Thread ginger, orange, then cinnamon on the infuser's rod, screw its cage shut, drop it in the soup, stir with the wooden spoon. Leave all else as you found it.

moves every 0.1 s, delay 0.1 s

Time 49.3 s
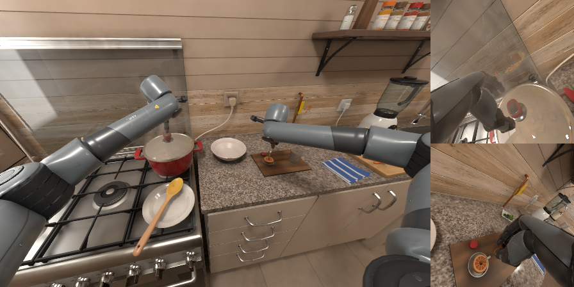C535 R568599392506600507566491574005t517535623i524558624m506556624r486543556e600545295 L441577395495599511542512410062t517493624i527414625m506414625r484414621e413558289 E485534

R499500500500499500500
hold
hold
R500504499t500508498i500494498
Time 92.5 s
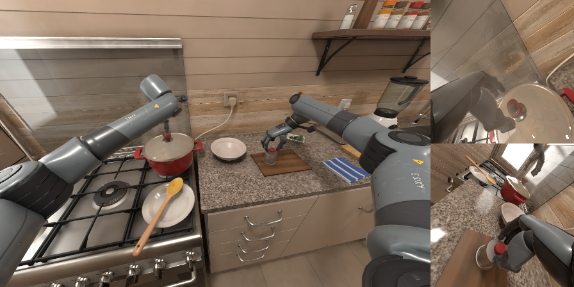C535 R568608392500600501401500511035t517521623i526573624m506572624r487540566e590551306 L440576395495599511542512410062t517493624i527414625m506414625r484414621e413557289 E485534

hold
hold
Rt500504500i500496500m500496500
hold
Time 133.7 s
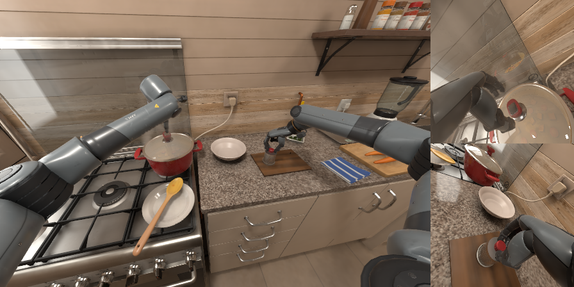C534 R569609392500600500426500568015t515532622i525566624m506561623r487540558e602546294 L440576395495599511542512410062t517493624i527414625m506414625r484414621e413557289 E485534

R500504499500525500500t506527489r500501499e506490488
R500506500501510500500
R501507500500514500500r500501499
R501507499499526500500
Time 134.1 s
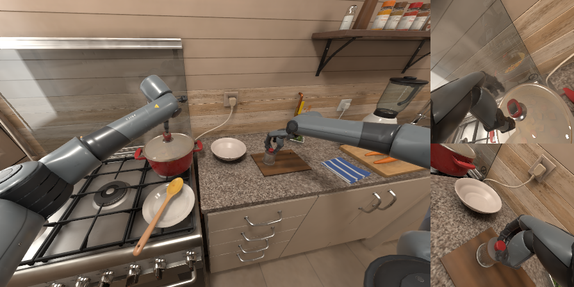C534 R569610392500600501451499587015t516532622i525566624m506561623r487541557e605542288 L441576395495599511542512410062t517493624i527414625m506414625r484414621e413557289 E485534

R500506499499534500500
R500506499500538500500
R501506500500541500500
R501505500500538500500
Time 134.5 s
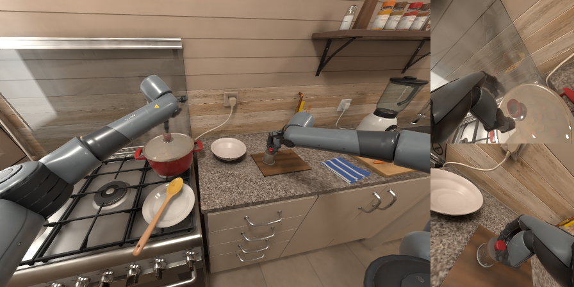C534 R569609392499600501501499600015t516532622i525566624m506561623r487542557e606541286 L441576395495599511542512410062t517493624i527414625m506414625r484414621e413557289 E485534

R500502500500522499500
R500499500499508499500
hold
Ri499484495m500488495r500501500
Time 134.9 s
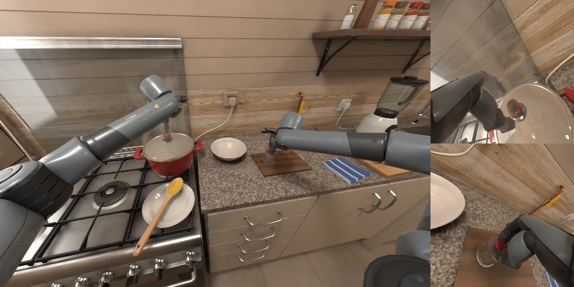C535 R569609392500600501529500596015t517532623i525567624m506561623r487542557e605542288 L441577395495599511542512410062t517493624i527414625m506414625r484414621e413557289 E485534

hold
hold
L499507502i500501500r500501500
L498515504t500496500i500503500m500502500
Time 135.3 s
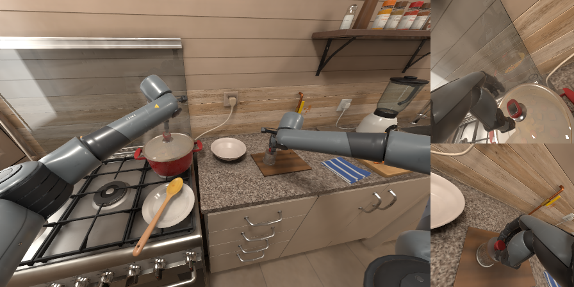C535 R569609392500600501529499596015t517532623i525566624m506561624r486543556e605542289 L440577395495599511542512410062t517493624i527414625m506414625r484414621e413557289 E485534

L499518504t500499500i500501500m500501500
L499518503t500496500i500503500m500502500
L499517502t500501500i500499500m500500499
L500516501m500499500
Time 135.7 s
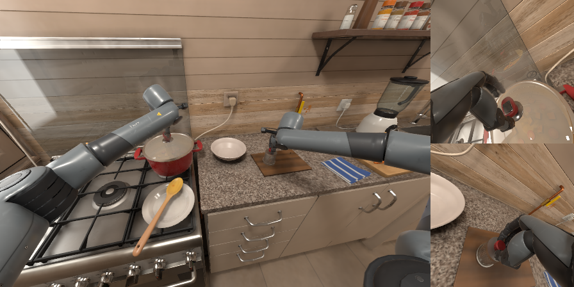C535 R569609392500600501528499596015t517532623i525566624m506560624r486543556e605542289 L440585396495599510542512410057t517490624i527417625m506415625r484415621e413560289 E485534

L500515500m500499500
L500513499
L500508499
hold
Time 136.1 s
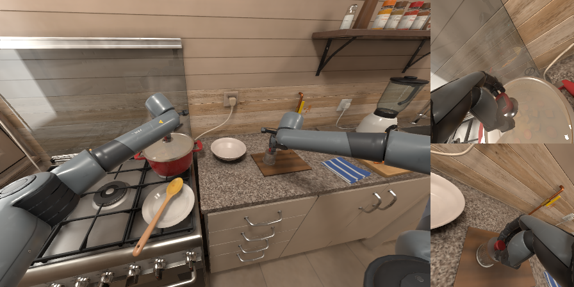C535 R569609392500600501528499596015t517532623i525566624m506560624r486543556e605542289 L440591396495599511542512410060t517491624i527415625m506415624r484415621e413564288 E485534

hold
L500500500
hold
hold
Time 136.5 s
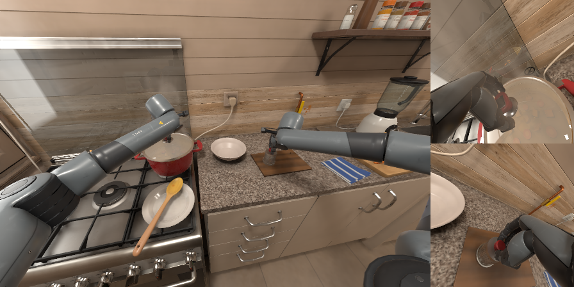C535 R569609392500600501529499596015t517532623i525566624m506560624r486543556e605542289 L440591396495599511542512410060t517491624i527415625m506415624r484415621e413564288 E485534

L498502502
Rt504525490i499485495m500490495 L497504503
L497505504
L497504504
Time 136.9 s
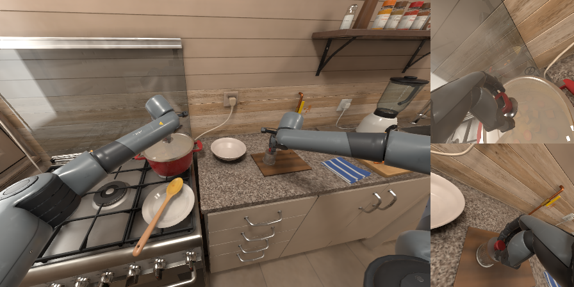C535 R569609392500600501529499596015t518532623i525566624m506560623r486543556e605542289 L439592397495599511542512410060t517491624i527415625m506415624r484415621e413564288 E485534

Rt503524491m500491496 L498502502
hold
hold
Lt500498500i500503500m500503500r500503500
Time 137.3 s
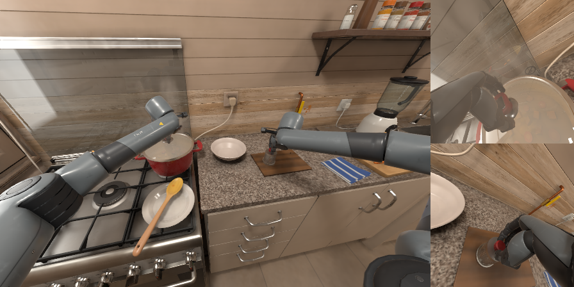C535 R569609392500600501528500596015t518532623i525566624m506560623r486543556e605542289 L438593398495599511542512410060t517491624i527415625m506415624r484415621e414565289 E485534

Lt500496500i500505500m500505500r500505500
Li500505500m500505500r500505500
Lt500496500i500505500m500505500r500505500
Lt500497500i500505500m500505500r500505500
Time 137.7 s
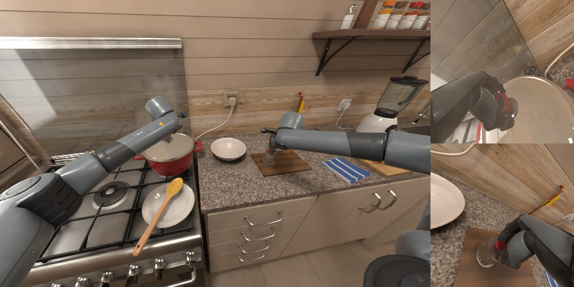C535 R569609392500600501529500596015t517532623i525566624m506560623r486543556e605542289 L438593398495599511542512410052t517488624i527420625m506420624r484420621e414565289 E485534

Lt500496500i500505500m500505500r500505500
Lt500496500i500505500m500505500r500505500
Lt500496500i500505500m500505500r500505500
Lt500500499i500505500m500505500r500505500
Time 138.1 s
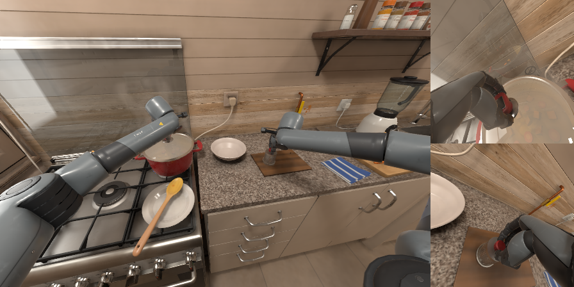C535 R569609392500600501529500596015t517532623i525566624m506560623r486543556e605542289 L438593398495599511542512410042t517484624i526426625m506426624r485426621e414565289 E485534

Lt500501500i500505500m500505500r500505500
Li500499500m500505500r500505500
Li500499500m500505500r500505500
R500499499 Lm500505500r500505500
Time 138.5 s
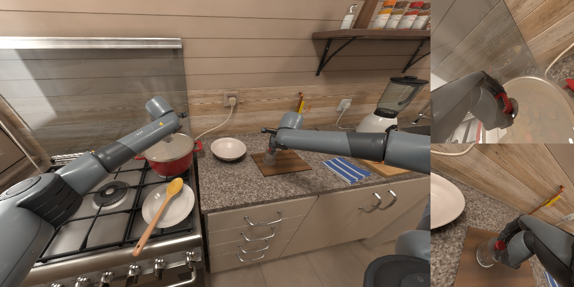C535 R569609392500600500528500596015t517532623i525566624m506560623r486543556e605542288 L438593398495599511542512410039t517485624i526428625m506432625r486432621e414565289 E485534

Lt500497500i500501500m500500499
Lt501486498i499507499m500502499
Lt501478496i499512497m500504498
L500498500t501479495i499512497
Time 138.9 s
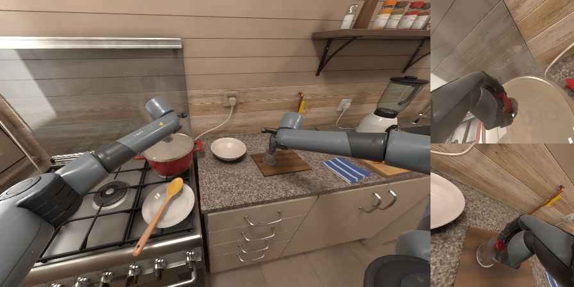C535 R569609391500600500529500596015t517532623i525566624m506560623r486543556e605542288 L438593398495599511542512410033t517481623i526429625m506434624r486436621e414565289 E485534

R500496500 L500493500t502480496i499514497m500506499r500502500
R500492499 L500487499t502480496i499516497m500506499
R500485499 L500480499t503478495i499517496m500507498
R500480498 L500478499t503475493i498519495m500507497
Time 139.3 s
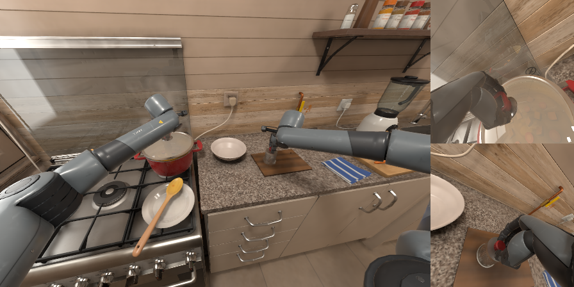C535 R569607391500600500528500596015t517532623i525566624m506560623r486543556e605542288 L438591398495599510542511410029t516478623i526429625m506436624r486438621e414564288 E485534

R500478498t502523491i499486495 L501482498t504474493
R500481499 L501491498
R500489499 L500496499m500508497
hold
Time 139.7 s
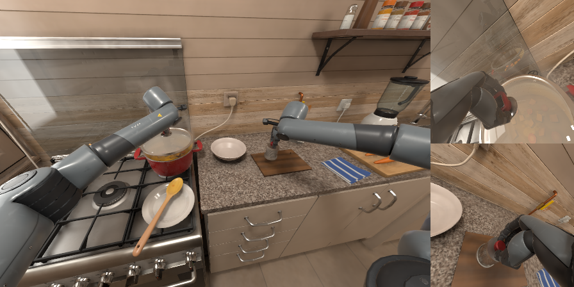C535 R569599391500600501528499596015t517532623i525566624m506561623r486543556e605540287 L438586398495599511542512410029t516478623i526430625m506436624r486438621e414561289 E485534

hold
hold
hold
hold
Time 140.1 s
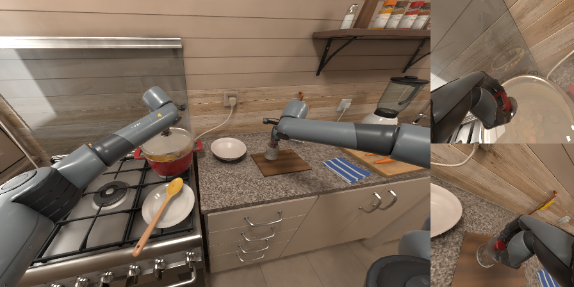C535 R569599391500600500529500596015t517532623i525566624m506561623r486543556e605540287 L438586398495599511542512410029t516478623i526430625m506436624r486438621e414561289 E485534

L500497498
R500498499 L501497498
hold
L500497498
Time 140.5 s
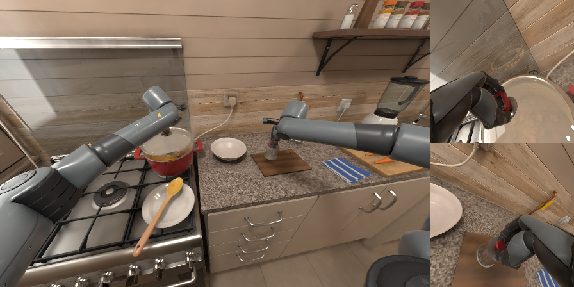C535 R569599391500600500529500596015t517532623i525566624m506561623r486543556e605540287 L439586398495599511542512410029t516478623i526430625m506436624r486438621e414561289 E485534

L500497498
hold
R496494499 L499491498
R490484499 L497481497501499500500
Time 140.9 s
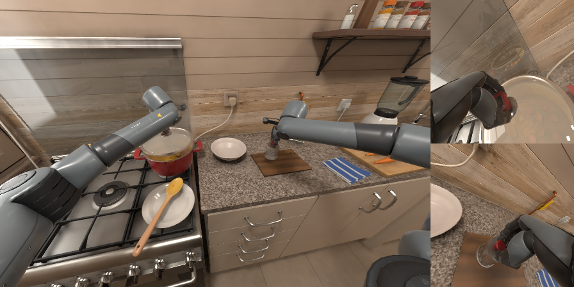C535 R568599391500600500529500596015t517532623i525566624m506561623r486543556e605540287 L439585398495599510542512410029t516478623i526430625m506436624r486438621e414561289 E485534

R481474499500499500500 L487478490501497500500
R471467499500497500500e491491509 L471485478500494500500
R461468500500494500500 L458493471500492500500
R453478500500490499500 L454497469500491500500e463504478
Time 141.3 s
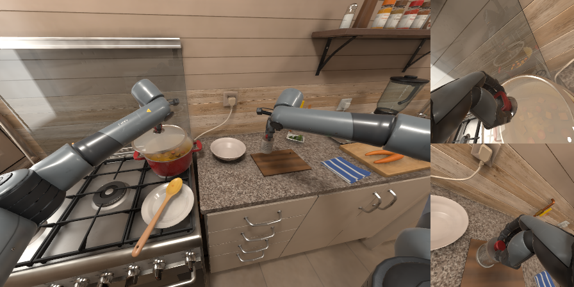C535 R558588392499600500525500597015t517532623i525566624m506561623r486543556e602538289 L430579392494599511548512413029t517478623i526430625m506436624r486438621e408560286 E485534

R449488501500486500500 L454498469500491500500e465505476
R449494502500484500500 L456498469499491500500e468504474
R450494502501484500500 L457498469499491500500e471503474
R450495501501484500500 L457498469499491500500e474502474
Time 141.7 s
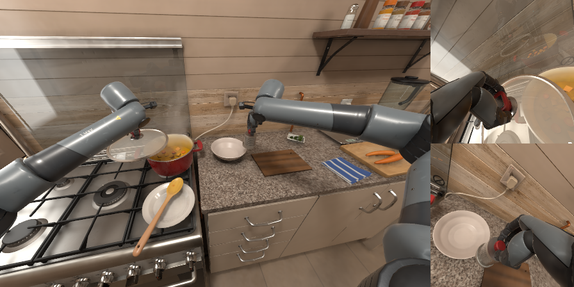C535 R536583393500600500505500600015t517532623i525566624m506561624r486543557e596537297 L410579379493599510559512420029t517478623i526430625m506436624r486438621e393562276 E485534

R448494501500484501500 L456497469500491500500e475500473
R449495501500484501500 L457497470500492500500
R448495502501483500500 L456498469499491500500
R448495502501483500500e471499518 L456498469499491500500
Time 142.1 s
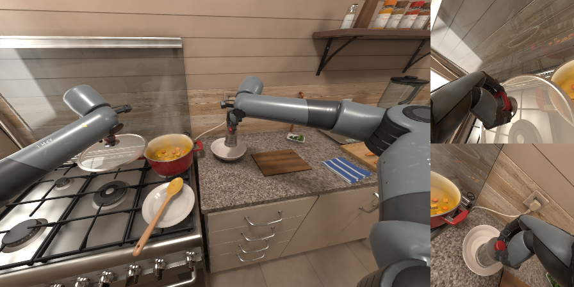C535 R514581394500600500480500598015t517532623i525566624m506561624r486543557e587537306 L391579367492599509569512428029t517478623i526430625m506436624r486438621e382563264 E485534

R448495501500484500500e469499517 L456497469500491500500
R449494501500484501500e468502516 L456497469500491500500
R449495501501484501500e465502515 L457497470500491500500
R449495502501484500500e462502513 L458497470500492500500
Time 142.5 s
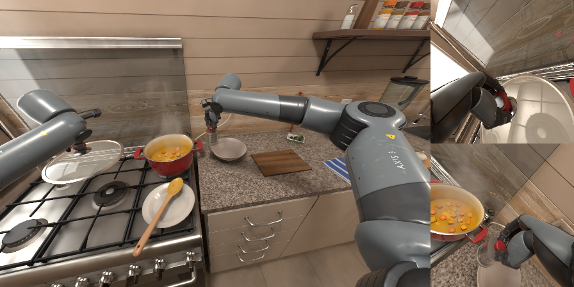C535 R491580396500600500456500590015t517532623i525566624m506561624r486543557e573538314 L371579354491599508578512439029t517478623i526430625m506436624r486438621e374562251 E485534

R450494502501484500500e460503511 L463497474500493500500
R449495502500484501500e456505509 L470497478499494501500
R450498502500485501500e453506506 L482497486499496501500t504475493m500509496
R451502502501487501500t504523491m500491497e450507504 L493497494500498500500
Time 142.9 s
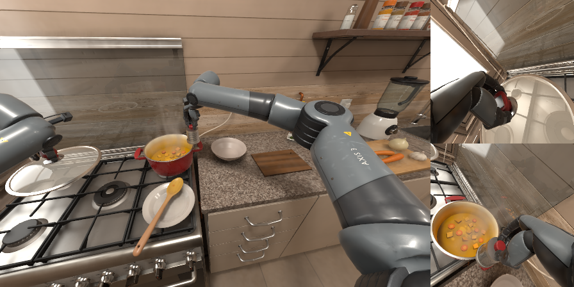C535 R468578397500600500436500576015t517532623i525566624m506561624r486543557e554540319 L356579344490599506584512447029t517478623i526430625m506436624r486438621e370560240 E485534

R458508501501491500500e455508500
R470512501501496500500e467508498
R484511501
R494505500
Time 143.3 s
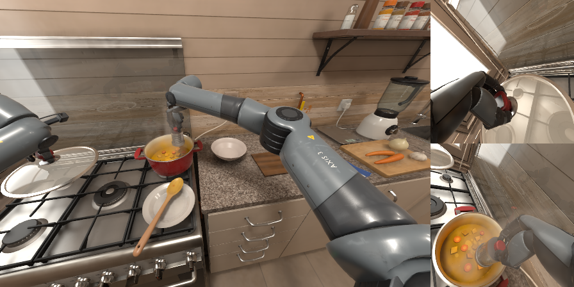C535 R451583398501600500427500569015t517532623i525566624m506561624r486543557e535543319 L355579343490599506584512448028t517478623i526430625m506436624r486438621e370560239 E485534

hold
hold
hold
R501499499
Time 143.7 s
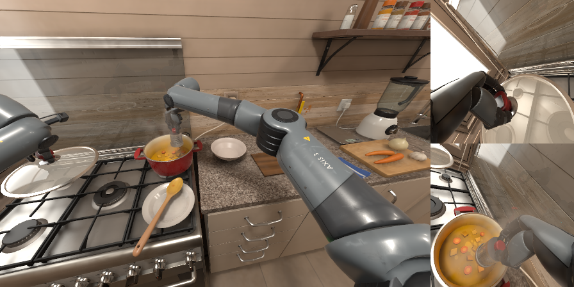C535 R450584398500600501428500569015t517532623i525566624m506561624r486543557e533544319 L355579343490599506584512448028t517478623i526430625m506436624r486438621e369560239 E485534

hold
R501504499
R500512499
R499521498
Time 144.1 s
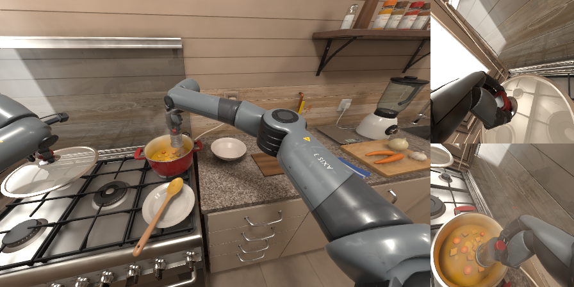C535 R450585398500600501428500569015t517532623i525566624m506561624r486543557e533544320 L355579343490599506584512448028t517478623i526430625m506436624r486438621e370560239 E485534

R498527498
R498527499
R498524499
R500516496
